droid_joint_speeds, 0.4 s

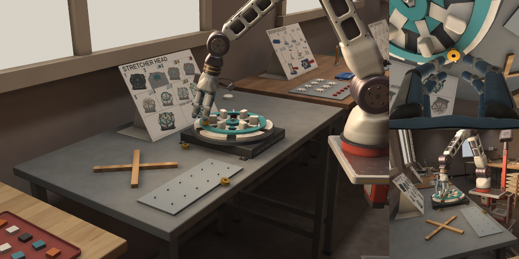R joints 3 22 110 -2 34 -84, 856 -34 115, 24 -3 -97, 14 99 0, 32, tips 18 -24 147, 18 24 146, -18 24 147, -18 -24 147. Torso joints 373. Base. Camera 770 1427 584, 7 -94 -34, -100 -7 -2

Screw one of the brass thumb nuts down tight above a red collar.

[0.13, 0.08, -0.06, 0.66, 0.14, -2.23, 0.75, 0.000, 0.000, 0.000, 0.000, 0.000, 0.000, 0.000, 0.000, 0.000, 0.000, 0.000, 0.000, 0.000, 0.000, 0.000, 0.000]
